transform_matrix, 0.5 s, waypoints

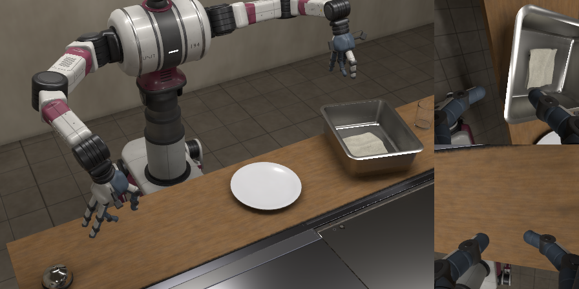R 655 -370 174, -1 24 -97, 4 -97 -24, 40, tips 0 -30 145, 23 100 132, 0 28 147, -23 103 129. L 387 594 193, 41 4 -91, 89 -23 39, 51, tips 0 35 145, 23 -102 129, 0 -33 146, -23 -103 129. Camera 1728 -637 1231, -70 36 -61, 46 89 -1
right matrix: 0.999 0.041 -0.007 0.655 0.042 -0.970 0.240 -0.370 0.003 -0.240 -0.971 0.174; gripper: 0.040; thumb: 0.000 -0.030 0.145; index: 0.023 0.100 0.132; middle: 0.000 0.028 0.147; ring: -0.023 0.103 0.129
left matrix: 0.197 0.888 0.415 0.387 0.971 -0.234 0.040 0.594 0.133 0.395 -0.909 0.193; gripper: 0.051; thumb: 0.000 0.035 0.145; index: 0.023 -0.102 0.129; middle: 0.000 -0.033 0.146; ring: -0.023 -0.103 0.129

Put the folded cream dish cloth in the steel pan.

right matrix: 0.999 0.041 -0.007 0.655 0.042 -0.970 0.239 -0.370 0.003 -0.239 -0.971 0.174; thumb: 0.000 -0.030 0.144; index: 0.023 0.103 0.128
left matrix: 0.194 0.884 0.424 0.376 0.973 -0.229 0.032 0.596 0.126 0.407 -0.905 0.192; index: 0.023 -0.103 0.129; ring: -0.023 -0.102 0.130
